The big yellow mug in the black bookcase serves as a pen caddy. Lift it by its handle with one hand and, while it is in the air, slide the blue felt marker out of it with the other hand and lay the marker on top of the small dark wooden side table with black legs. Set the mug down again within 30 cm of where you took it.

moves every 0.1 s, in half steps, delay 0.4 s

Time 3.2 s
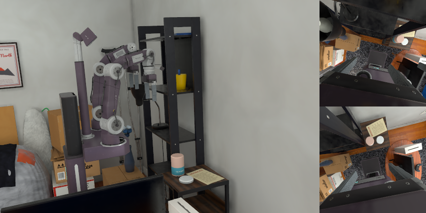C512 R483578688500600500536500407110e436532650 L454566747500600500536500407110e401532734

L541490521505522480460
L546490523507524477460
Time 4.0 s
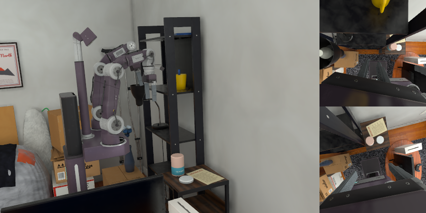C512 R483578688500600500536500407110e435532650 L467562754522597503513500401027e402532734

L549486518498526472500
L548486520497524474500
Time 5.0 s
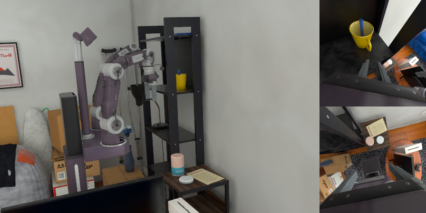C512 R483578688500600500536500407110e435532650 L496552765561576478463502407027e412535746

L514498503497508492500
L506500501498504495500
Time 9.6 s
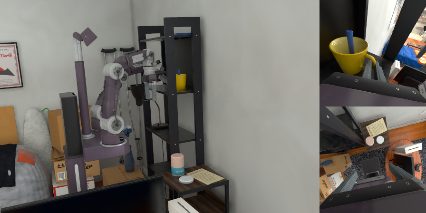C512 R483578688500600500536500407110e435532650 L516563760560544433425504434010e429549763

hold
R501494507504498493486 L497492496
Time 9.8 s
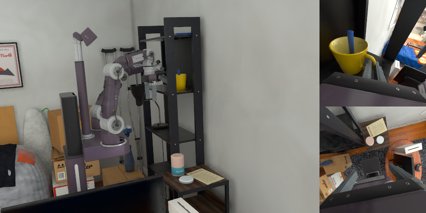C512 R483578688500600500536500407110e435532650 L516563760560544433425504434010e429549763

R504484520507496486500 L496484496
R506472532509494478500 L489478495501502498500
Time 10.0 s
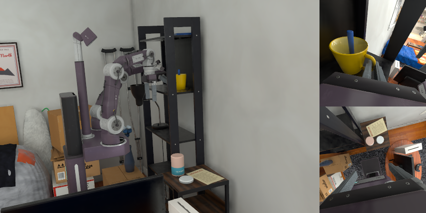C512 R483578688500600500536500407110e435532650 L516563760560544433425504434010e429549763

R508464538513492471500 L482476491
R509460545515490470500 L474474489499504497500
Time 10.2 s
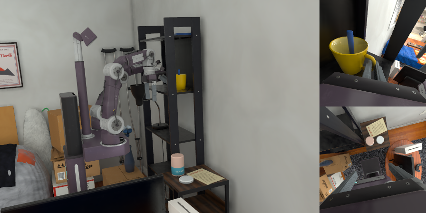C512 R483578689502600501536500407110e435532650 L516563760560544433425503434010e429549764

R508458547516490468500 L463476484499508497500
R510456547516490468500 L456480480501510498500
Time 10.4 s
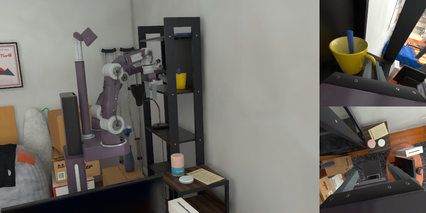C512 R484575692509600504538500408096e434532650 L516560759559545433424503435010e430550764

R510456547518490469500 L450482475501510498500
R510454547518490469500 L446484473501510498500
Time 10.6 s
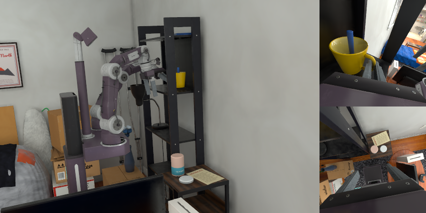C512 R485570697520597509542500409096e431532648 L513558759559544432423503436010e429549764

R510454547518490469500 L444484474502510496500
R509452549521490468500 L447486476502510496500
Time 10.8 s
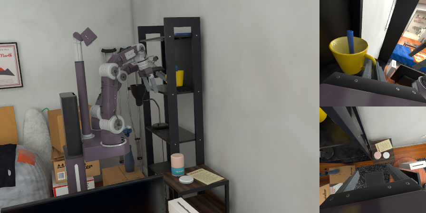C512 R487565703531594515545499411096e430531647 L509555757556544430421503439010e427548763

R508452551522490469500 L451488478501510498500
R506450550522490471500 L458490481500510500500
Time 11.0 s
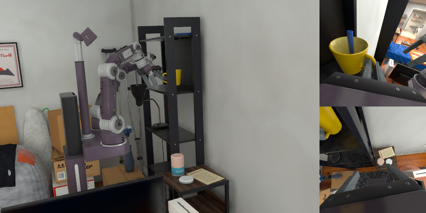C512 R488560708541588522548500412096e429531646 L504553755554544428419503441010e424545761

R506450550520490470500 L462492481501508498500
R508450551520488470500 L468494484501506498500
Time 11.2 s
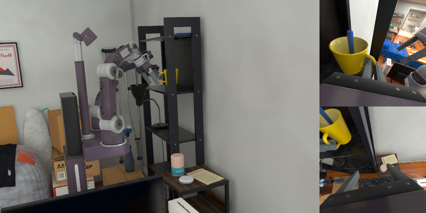C512 R489555714550581530551500414096e428531644 L498552752552544427417504444010e420542759

R507450548522488471500 L473494487501506498500
R507448548523490471500 L479496489
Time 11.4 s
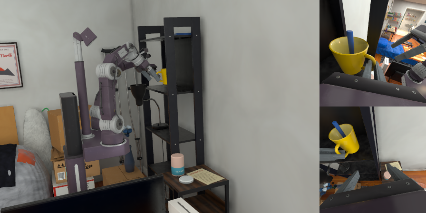C512 R490549719558573537554500416096e427531643 L493551751549544425415503447010e418541758

R507448548523490471500 L485496490499502497500
R509450545522490473500 L490498493499502497500
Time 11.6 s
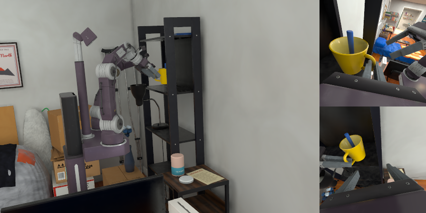C512 R491543725563563544558500418096e427531642 L490550749547544424414504449010e416539756

R507454539522490475500
R505462534519492480500
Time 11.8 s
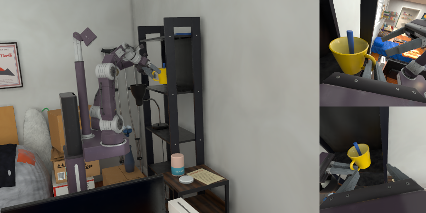C512 R492539729567555550560500420096e427531642 L488549748546545423413504451010e416539756

R504468527515494483500
R505476521512496486500
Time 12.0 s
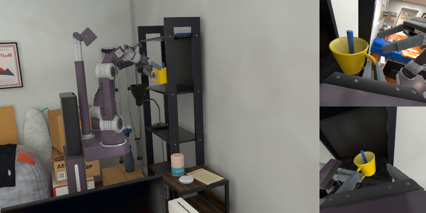C512 R493532736570541558564500423096e427531641 L487549747545544423413504451010e415538755

R503484513510496489500
R502492505
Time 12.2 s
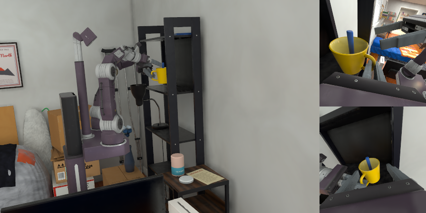C512 R494527740571532562566500425096e427531641 L487549747545544422413504451010e415539755

hold
hold
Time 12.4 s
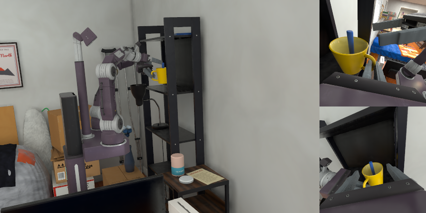C512 R494524743572526565567500426096e427531642 L487549748545544422413504451010e415539755

hold
hold
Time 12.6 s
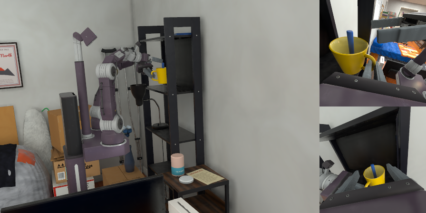C512 R495523744571523566568500427096e427531642 L487549748545544422413504451010e415539755

R497504496
R496506494
hold
R496502496 L499500497502500496500
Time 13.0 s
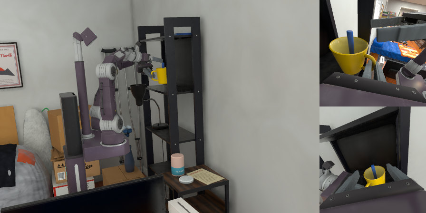C512 R495523744571523566568500427096e427531642 L487549748545544422413504451010e415539755

hold
hold
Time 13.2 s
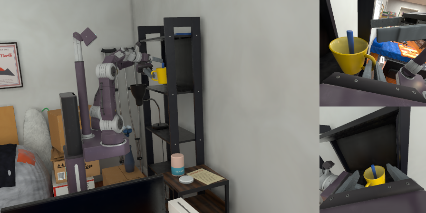C512 R495523744571523566568500427096e427531642 L487549748545544422413504451010e415539755

R504508500505502494460
R508516506510500489460
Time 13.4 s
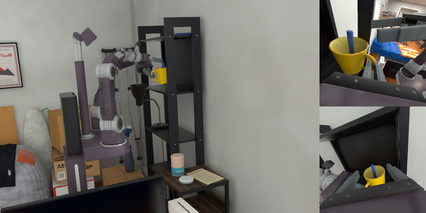C512 R494523744571523566568500427096e427531641 L487549748545544423413504451010e415539755

R511520510513500488460
R515520514513500487481
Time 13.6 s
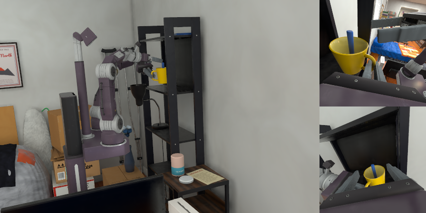C512 R494523744571523566568500427096e427531641 L487549748545544423413504451010e415539755

R521522522512500486500
R525522526511500488500
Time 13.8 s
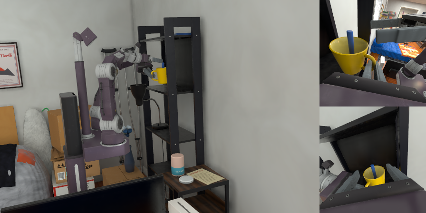C512 R495524744572519566568500426079e427531641 L487549748545544423413504451010e415539755

R528516530509500491500
R529510530
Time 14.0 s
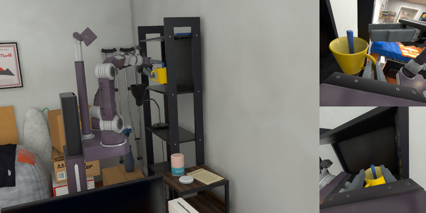C512 R497526746573511567568500426044e427531641 L487549747545544423413504451010e415538755

R529506523
R521504515501500498500 L497500496499500497500
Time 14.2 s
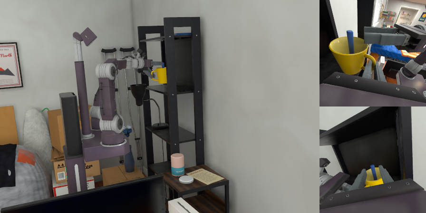C512 R499527748573506568568500426044e427531642 L487549747545544423413505451010e415538755

R511504505
hold
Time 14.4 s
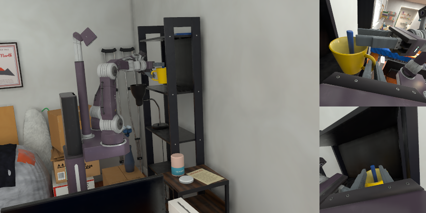C512 R504529753574503568568500426044e429531648 L487549748545544423413504451010e415538755

R497502496
hold
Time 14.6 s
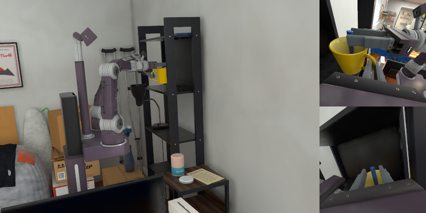C512 R506529755574502568568500426044e431532651 L487549748545544423413504451010e415538755

hold
R497504496500500500460
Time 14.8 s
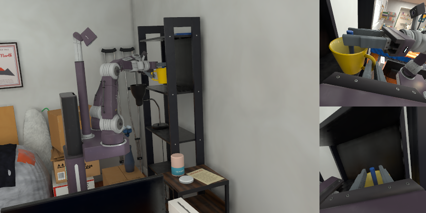C512 R507529756574502568568500426044e431532651 L487549748545544422413504451010e415538755

R497504496500500500460
R498504495503500499460
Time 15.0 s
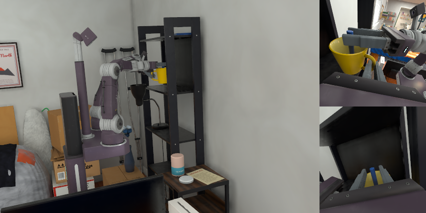C512 R507529756574502568568500426044e431532651 L487549748545544422413504451010e415538755

R498504495503500499481
R500504496500500500500
hold
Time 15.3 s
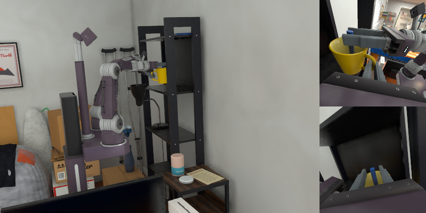C512 R507529756574502568568500426033e431532651 L487549748545544422413504451010e415538755

hold
hold
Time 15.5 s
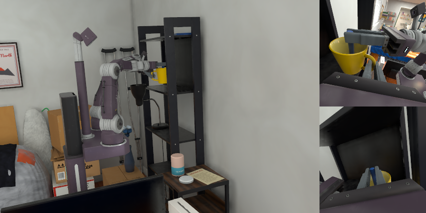C512 R507529756573502568568500427018e431532651 L487549748545544422413504451010e415538755

hold
hold
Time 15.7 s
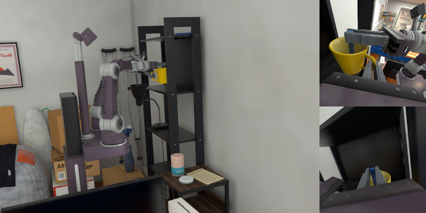C512 R507529756573502568568500427018e431532651 L487549748545544422413504451010e415538755

R497480496
R497456496
R497438496
R498426495
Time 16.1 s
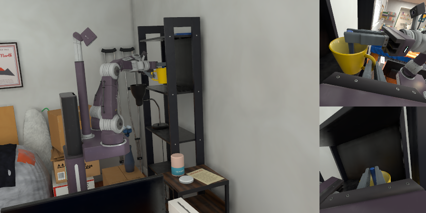C512 R507529756573502568568500427018e431532651 L487549748545544422413504451010e415538755

R496420494
R496424491
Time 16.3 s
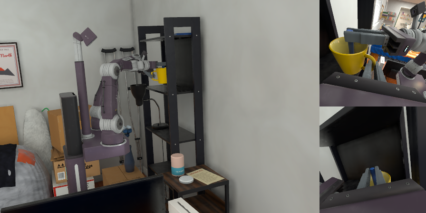C512 R507525756574502568568500426018e431532651 L487549748545544422413504451010e415538755

R486436475497500501500
R476454454494502508500
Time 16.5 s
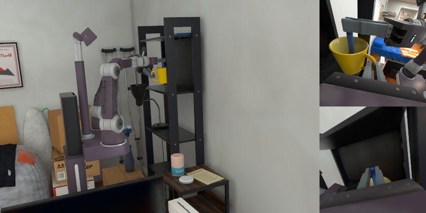C512 R507518756574502568568500426018e432532653 L487549748545544422413504451010e415538755

R465488427487504516500
R464524408480506521500
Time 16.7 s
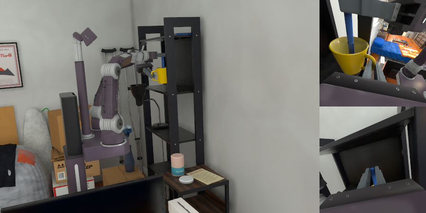C512 R507511756574502568568500426018e432532654 L487549748545544423413504451010e415538755

R475556402477508524500
R489580411478510527500
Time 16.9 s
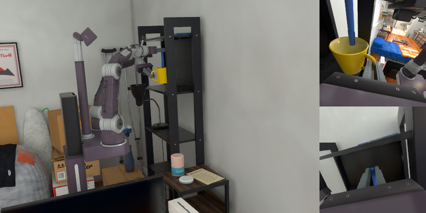C512 R506504754574503568568500426018e433532655 L487549748545544422413504451010e415538755

R503596423478510527500
R513604435478510525500
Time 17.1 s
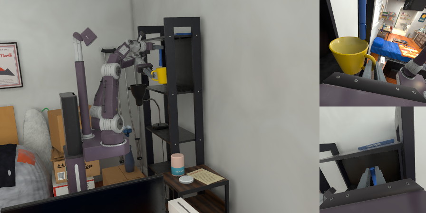C512 R503501747574510567567501426018e431532653 L487549748545544422413504451010e415538755

R517606444480510526500 L498502499
R519606449481510524500
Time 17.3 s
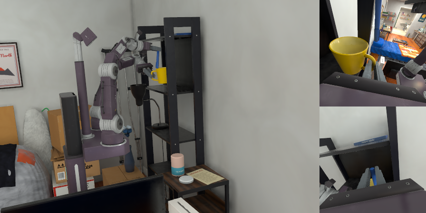C512 R499508735574524563565500424018e427531644 L487549747545544422413505451010e415538755

R522608453482510522500
R525608454485508521500
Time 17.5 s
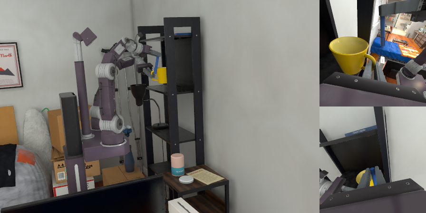C512 R500518727573535558562500422018e425532640 L487549747545544422413504451010e415538755

R526606457486508520500
R527604460486508520500
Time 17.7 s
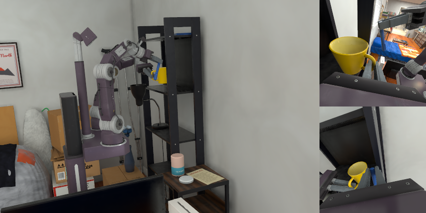C512 R502529722571546553560501420018e424532638 L487549748545544422413504451010e415538755

R528604463487508521500
R530604463487508521500
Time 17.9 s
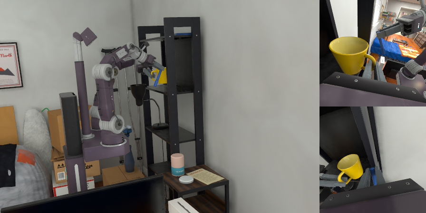C512 R504538718570552549558500418018e423532638 L487549748545544422413504451010e415538755

R531604462488508519500
R531604462488508519500
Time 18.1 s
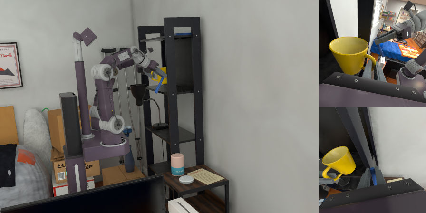C512 R508552713566561544555500416018e422532639 L487549748545544423413504451010e415538755

R531602462488508519500
R531600464488508519500
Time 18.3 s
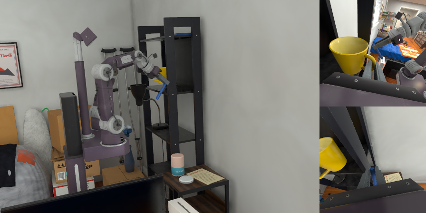C512 R511563709562568539553501415018e424532641 L487549748545544423413504451010e415538755

R531600464489506517500
R532600463489506517500
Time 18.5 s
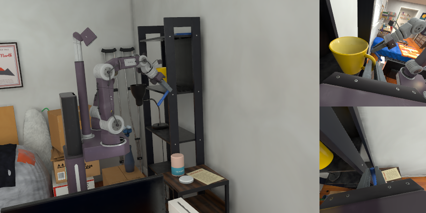C512 R515574705558574534550501414018e426531643 L487549748546544423413504451010e415538755

R531600462489508517500
R531598462491508518500
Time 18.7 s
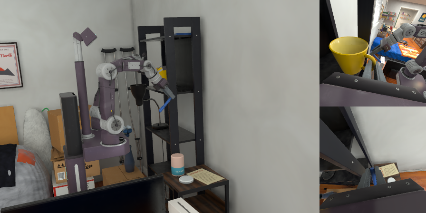C512 R518585702553579530548501412018e430531646 L487549748546544423413504451010e415538755

R531598460492508516500
R531598460492508516500
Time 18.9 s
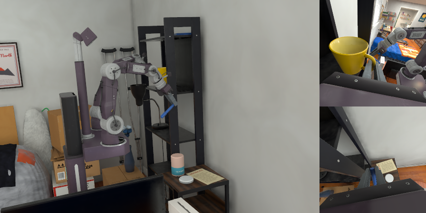C512 R522596698548584526546501411018e436532649 L487549748546544423413504451010e415538755

R531596460492506516500
R531596460492506516500
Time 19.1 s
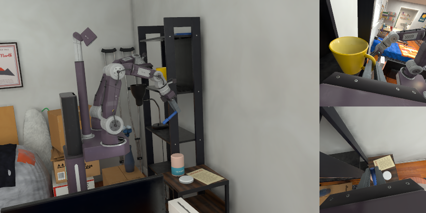C512 R524604695544587522544501410018e439533651 L487549748546544423413504451010e415538755

R531596457492508516500
R529596456493508514500
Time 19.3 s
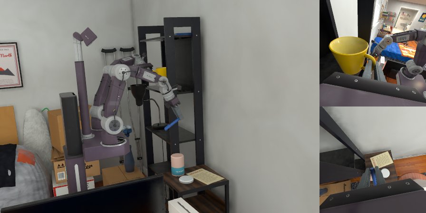C512 R528614691538590519541501409018e447534653 L487549748546544423413504451010e415538755

R529594456493506514500
R527594455493506514500
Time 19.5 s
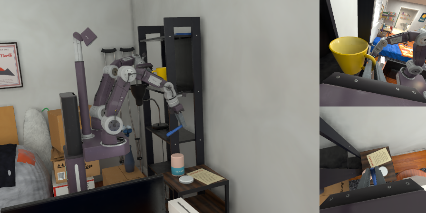C512 R532627686531594514539501408018e459539656 L487549748546544423413504451010e415538755

R526596457494506513500
R526596457495506511500
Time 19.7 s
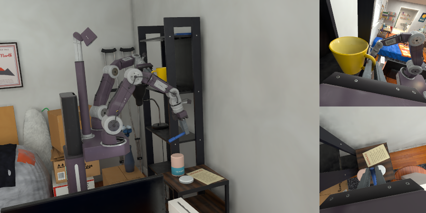C512 R536638681525596511536501407018e467544657 L487549748546544423413504451010e415538755

R526596457495506511500
R526596457495506511500
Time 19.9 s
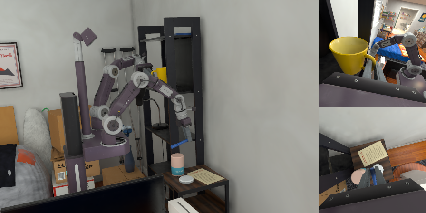C512 R539648676519598508534501406018e475551657 L487549748546544423413504451010e415538755

R523596458495504511500
R522594462496504509500
